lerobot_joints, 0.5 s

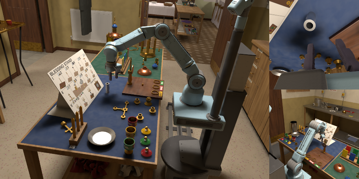R joints 0 37 17 82 -29 73 33, 623 115 118, -1 4 -100, -58 -82 -3, 43. Torso joints 414. Base. Camera 342 1343 731, 9 -87 -48, -99 -13 6
{"j1.pos": -0.3, "j2.pos": 37.1, "j3.pos": 17.1, "j4.pos": 82.3, "j5.pos": -29.3, "j6.pos": 72.9, "j7.pos": 33.4, "grip.pos": 60, "t1.pos": 413.8, "forward.pos": 0.0, "left.pos": 0.0, "turn_left.pos": 0.0}

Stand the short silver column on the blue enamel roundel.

{"j1.pos": -2.4, "j2.pos": 43.5, "j3.pos": 15.8, "j4.pos": 73.4, "j5.pos": -33.6, "j6.pos": 76.5, "j7.pos": 28.4, "grip.pos": 60, "t1.pos": 413.8, "forward.pos": 0.1, "left.pos": -0.3, "turn_left.pos": 0.0}
